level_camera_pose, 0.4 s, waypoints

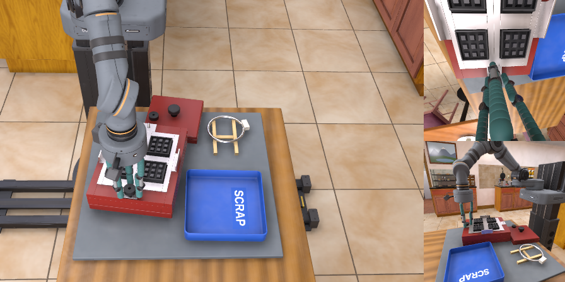R -152 942 718, 1 100 0, 82 0 58, 35. Base. Camera 1895, 3 73 68, 100 -5 0
R462735429501600500582500558035 B500500500

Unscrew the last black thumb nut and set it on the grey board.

R462735429500600500559500581019
